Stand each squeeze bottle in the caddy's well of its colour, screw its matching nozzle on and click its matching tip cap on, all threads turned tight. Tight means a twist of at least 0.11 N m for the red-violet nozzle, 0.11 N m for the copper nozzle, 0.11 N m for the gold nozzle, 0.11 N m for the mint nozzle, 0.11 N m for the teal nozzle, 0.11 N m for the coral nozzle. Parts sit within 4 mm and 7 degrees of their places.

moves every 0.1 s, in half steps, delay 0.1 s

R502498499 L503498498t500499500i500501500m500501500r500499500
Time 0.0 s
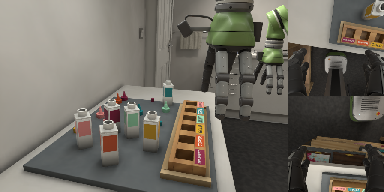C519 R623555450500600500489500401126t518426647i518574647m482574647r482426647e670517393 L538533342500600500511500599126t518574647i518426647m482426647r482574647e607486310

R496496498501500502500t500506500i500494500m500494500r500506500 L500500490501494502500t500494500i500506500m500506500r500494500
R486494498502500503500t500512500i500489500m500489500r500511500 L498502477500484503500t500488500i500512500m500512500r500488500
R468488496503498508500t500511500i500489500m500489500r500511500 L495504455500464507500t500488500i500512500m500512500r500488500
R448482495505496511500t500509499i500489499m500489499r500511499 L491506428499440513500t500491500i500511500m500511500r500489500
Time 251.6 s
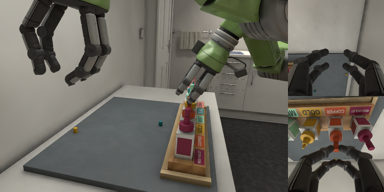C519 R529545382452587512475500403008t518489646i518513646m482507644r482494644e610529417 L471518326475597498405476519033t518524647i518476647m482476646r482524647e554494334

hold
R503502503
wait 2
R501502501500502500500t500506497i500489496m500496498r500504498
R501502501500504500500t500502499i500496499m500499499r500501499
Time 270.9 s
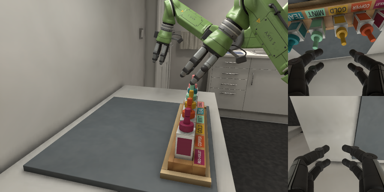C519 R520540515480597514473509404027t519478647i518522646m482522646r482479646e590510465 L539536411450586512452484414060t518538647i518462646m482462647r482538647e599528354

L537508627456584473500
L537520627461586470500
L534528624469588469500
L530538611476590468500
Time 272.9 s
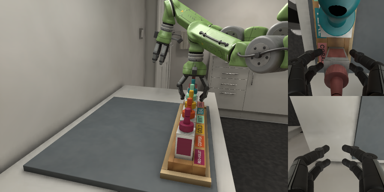C519 R520540515480597514473509404027t519478647i518522646m482522646r482479646e590510465 L552569456500600500403500525060t518538647i518462646m482462647r482538647e585517387

L502526496
L503526494
hold
hold
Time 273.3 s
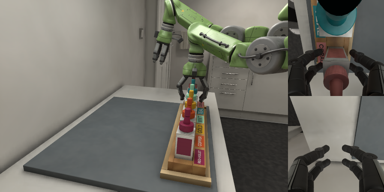C519 R520540515480597514473509404027t519478647i518522646m482522646r482479646e590510465 L552570456499600501403499525060t518538647i518462646m482462647r482538647e585518387

L502502493
L502484490
L498480477
L494482459
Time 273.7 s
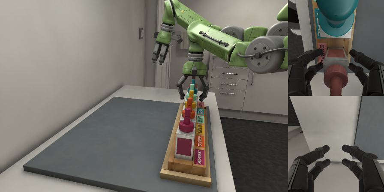C519 R519540515480597514473509404027t519478647i518522646m482522646r482479646e590510465 L552568455500600500403500525060t518538647i518462646m482462647r482538647e585517387

L488490432
L482494416
L483502423
L488510446
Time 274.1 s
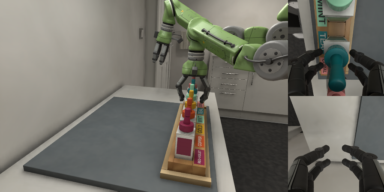C519 R520540515480597514473509404027t519478647i518522646m482522646r482479646e590510465 L548567440500600501403500525060t518538647i518462646m482462647r482538647e587520375

L494518473
L500522492
L501526499
L503532497
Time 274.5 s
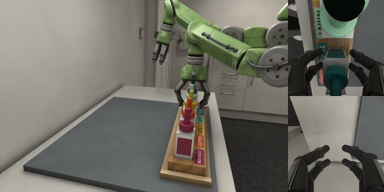C519 R520540515480597514473509404027t519478647i518522646m482522646r482479646e590510465 L547570437500600501403499525060t518538647i518462646m482462647r482538647e587522372

L503534494
hold
hold
hold
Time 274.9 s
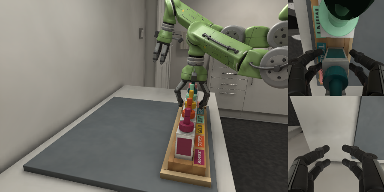C519 R520540514480597514473509404027t519478647i518522646m482522646r482479646e590510465 L547570437499600502403499525060t518538647i518462646m482462647r482538647e587523372

hold
hold
L506506492
L505484490
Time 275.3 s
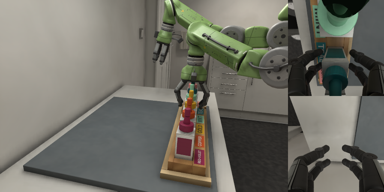C519 R520540515480597514473509404027t519478647i518522646m482522646r482479646e590510465 L547570437499600502403499525060t518538647i518462646m482462647r482538647e587523372

L498480480
L491482461
L487490433
L482494416
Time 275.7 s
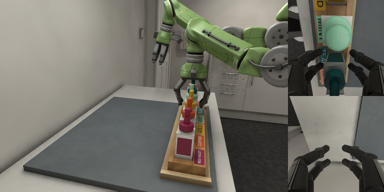C519 R519540515480597514473508404027t519478647i518522646m482522646r482479646e590510465 L546567432500600500403500525060t518538647i518462646m482462647r482538647e588522370

L484502424
L486510447
L491518473
L497522491
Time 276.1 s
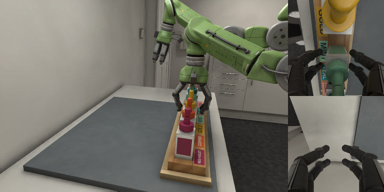C519 R520540515480597514473509404027t519478647i518522646m482522646r482479646e590510465 L542569418500600500403500525060t518538647i518462646m482462647r482538647e590524360

L501528499
L503532497
L503532494
hold
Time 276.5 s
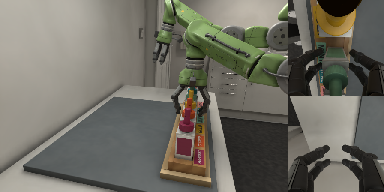C519 R520540515480597514473509404027t519478647i518522646m482522646r482479646e590510465 L542570418499600502403498525060t518538647i518462646m482462647r482538647e591525360

hold
hold
L504506496
L504486493
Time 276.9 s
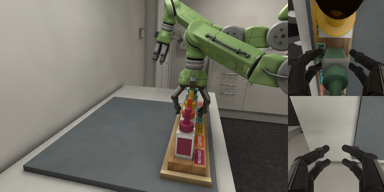C519 R520540515480597514473509404027t519478647i518522646m482522646r482479646e590510465 L542570418499600502403498525060t518538647i518462646m482462647r482538647e590525360

L498480480
L493480460500500500500
L490490433
L485496416
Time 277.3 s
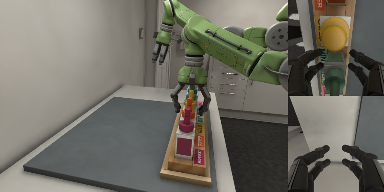C519 R519540515480597514473508404027t519478647i518522646m482522646r482479646e590510465 L540567413500600500403500525060t518538647i518462646m482462647r482538647e591523358

L484504424
L488510446
L492518474
L497522491
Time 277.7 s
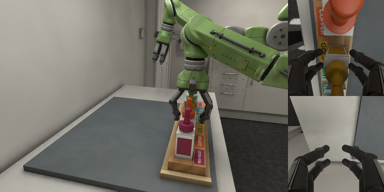C519 R520540515480597514473509404027t519478647i518522646m482522646r482479646e590510465 L537569399500600501403500526060t518538647i518462646m482462647r482538647e595524350

L501526499
L504532499
L504532496
hold
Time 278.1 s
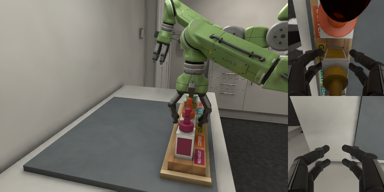C519 R520540515480597514473509404027t519478647i518522646m482522646r482479646e590510465 L537570399498600502403498525060t518538647i518462646m482462647r482538647e595526350

hold
hold
hold
hold
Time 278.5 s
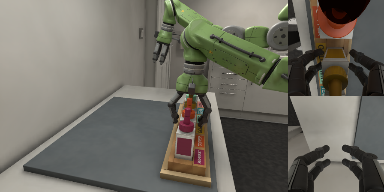C519 R520540515480597514473509404027t519478647i518522646m482522646r482479646e590510465 L537570399498600502403498525060t518538647i518462646m482462647r482538647e595526350

L506506495
L506486492
L498480480
L491482461
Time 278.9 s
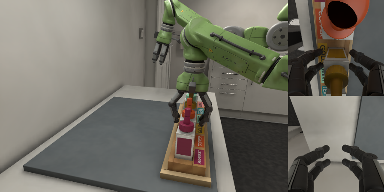C519 R519540515480597514473509404027t519478647i518522646m482522646r482479646e590510465 L537568398500600501403500526060t518538647i518462646m482462647r482538647e595525350

L488490437
L483496420
Re499502501 L483504429e512492481
L486510447
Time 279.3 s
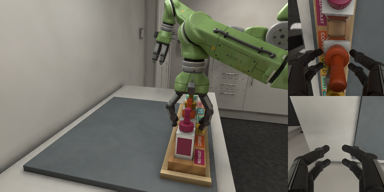C519 R520540515480597514473509404027t519478647i518522646m482522646r482479646e590510465 L533567384500600501403500525060t518538647i518462646m482462647r482538647e598523345

L494518473
L499522490
L501526499
L504532499
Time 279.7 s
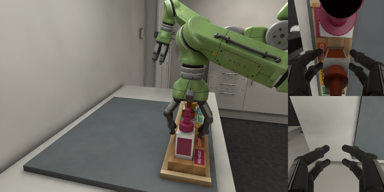C519 R520540515480597514473509404027t519478647i518522646m482522646r482479646e590510465 L532570381499600501403499525060t518538647i518462646m482462647r482538647e599524344

L506532497
L504530496
hold
hold
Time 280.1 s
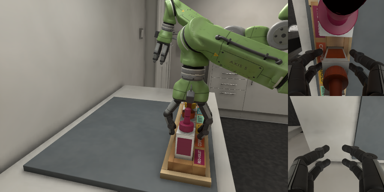C519 R520540515480597514473509404027t519478647i518522646m482522646r482479646e590510465 L532570381498600501403498525060t518538647i518462646m482462647r482538647e599524345

hold
L507506496
L506486492
L498480480
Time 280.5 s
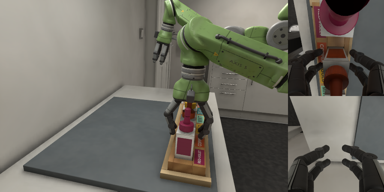C519 R520540515480597514473509404027t519478647i518522646m482522646r482479646e590510465 L532569380500600501403500525060t518538647i518462646m482462647r482538647e599523344

L491482461
L487490436
L482496419
L484504424
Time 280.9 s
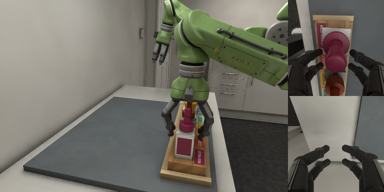C519 R519540515480597514473509404027t519478647i518522646m482522646r482479646e590510465 L530567371500600501403500525060t518538647i518462646m482462647r482538647e600522343

L488510446
L493518471
L497522491
L501526499
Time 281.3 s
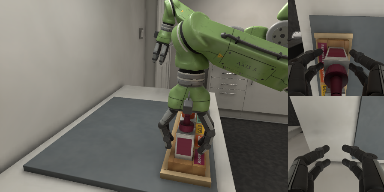C519 R520540515480597514473509404027t519478647i518522646m482522646r482479646e590510465 L527569361500600501403500525060t518538647i518462646m482462647r482538647e600522342

L504530499
L504530499
hold
hold
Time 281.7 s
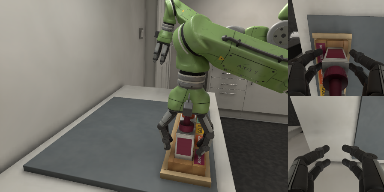C519 R520540515480597514473509404027t519478647i518522646m482522646r482479646e590510465 L527570362498600501403498525060t518538647i518462646m482462647r482538647e600523342

hold
L506506497
L506484497
L503470497
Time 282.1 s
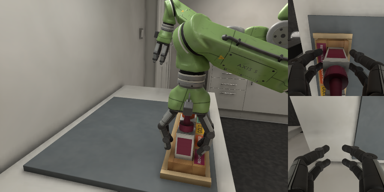C519 R520540515480597514473509404027t519478647i518522646m482522646r482479646e590510465 L527569361499600501403499525060t518538647i518462646m482462647r482538647e600523342

L501456499e491486503
Re500502500 L504434499e487482504
L503418500
L493426501500496500500e473470509
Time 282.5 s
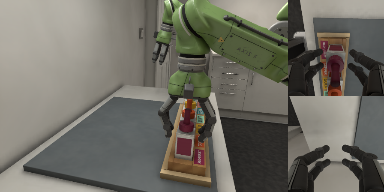C519 R519540515480597514473509404027t519478647i518522646m482522646r482479646e590510465 L527558361499600500403499525060t518538647i518462646m482462647r482538647e599520342

L476446503499490501500
L440458509500478506500
L411458510501468507500
L392450502503460509500
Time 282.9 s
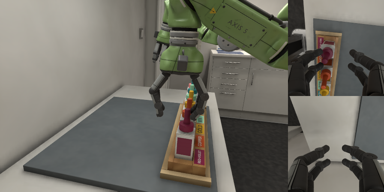C519 R520540515480597514473509404027t519478647i518522646m482522646r482479646e590511465 L518547363497600500401497515060t518538647i518462646m482462647r482538647e591514344

L391438489501456510500
L396424471502454511500
L407418456504452513500
L416414439505452514500
